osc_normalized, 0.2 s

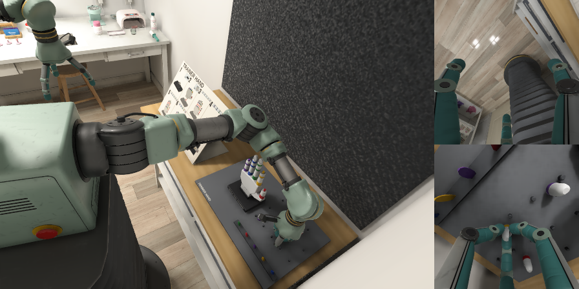R -82 -661 27, 0 0 -100, 59 -81 0, 10, tips 0 -12 144, 11 7 145, -12 7 145. L 482 -13 336, 0 0 -100, 0 -100 0, 142, tips 0 82 147, 71 -41 147, -71 -41 147. Base. Camera -326 -276 820, 65 -26 -71, -27 -96 11

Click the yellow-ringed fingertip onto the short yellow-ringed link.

[0.000, 0.000, 0.000, 0.000, 0.000, 0.000, 1.00, 0.000, -0.112, 0.084, 0.148, 0.074, 0.141, -0.136, 0.090, 0.141, 0.000, 0.000, 0.000, 0.000, 0.000, 0.000, -1.00, 0.000, 0.000, 0.000, 0.000, 0.000, 0.000, 0.000, 0.000, 0.000, 0.000, 0.000, 0.000]
